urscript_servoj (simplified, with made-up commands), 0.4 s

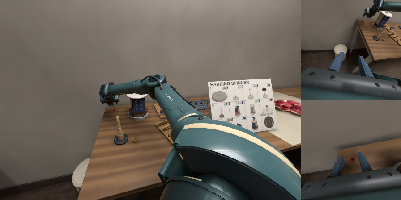R joints 103 43 -120 62 -117 56 76, 684 -474 933, 53 -48 -70, -67 -75 1, 43. L joints 42 32 -8 118 -101 92 -10, 469 144 1050, 40 -72 -56, -87 -49 1, 45. Torso joints 328. Base. Head -56 26. Camera 81 -76 1287, 50 -74 -45, -83 -56 0
right: servoj([1.7890, 0.7489, -2.0959, 1.0801, -2.0447, 0.9823, 1.3181])
right: rq_move(156)
left: servoj([0.7376, 0.5654, -0.1386, 2.0665, -1.7687, 1.6138, -0.1805])
left: rq_move(151)
set_torso([0.328])
set_base([0.000, 0.000, 0.0000])
set_head([-0.9734, 0.4624])

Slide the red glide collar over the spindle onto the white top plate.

right: servoj([1.7517, 0.7296, -2.0988, 1.0578, -2.0645, 0.9828, 1.3723])
set_base([0.000, 0.000, -0.0001])
